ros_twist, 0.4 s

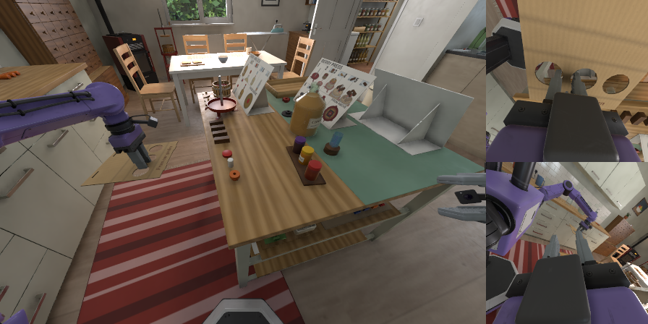R 257 -292 1094, 0 100 1, 71 0 70, 34. L 536 340 894, -9 -10 -99, 99 5 -9, 23. Base. Camera 132 -1 1280, 72 0 -69, 0 -100 0

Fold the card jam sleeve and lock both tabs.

right_twist: {linear: {x: 0.000, y: 0.000, z: 0.000}, angular: {x: 0.00, y: 0.00, z: 0.00}}
right_gripper: {position: 0.034}
left_twist: {linear: {x: -0.055, y: -0.145, z: 0.117}, angular: {x: -0.16, y: 0.07, z: -0.85}}
left_gripper: {position: 0.018}
cmd_vel: {linear: {x: 0.000, y: 0.000}, angular: {z: 0.000}}
